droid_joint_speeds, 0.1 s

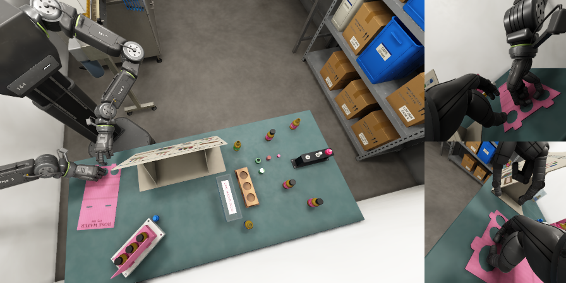R joints 69 58 -103 114 38 -37 44, 463 -167 -3, 0 0 -100, 81 58 0, 1, tips 14 28 90, 15 48 91, 5 37 62, -8 34 55, -18 33 50. L joints 52 28 -81 105 17 -29 47, 486 -97 73, 24 -44 -86, -55 67 -50, 34, tips 13 -16 104, 20 -63 105, 5 -63 105, -8 -33 55, -18 -32 50. Torso joints 809. Base. Camera 1002 -28 853, -22 30 -93, 82 57 -1

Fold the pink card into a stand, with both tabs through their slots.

[0.01, 0.00, 0.00, 0.01, 0.01, -0.01, 0.00, 1.00, 0.000, 0.000, 0.000, 0.000, 0.000, 0.000, 0.000, 0.000, 0.000, 0.000, 0.000, 0.000, 0.000, 0.000, 0.000, 0.00, 0.00, 0.00, 0.01, 0.00, 0.00, 0.00, 0.57, 0.000, 0.000, 0.000, 0.000, 0.000, 0.000, 0.000, 0.000, 0.000, 0.000, 0.000, 0.000, 0.000, 0.000, 0.000, 0.000, 0.000, 0.000, 0.00]
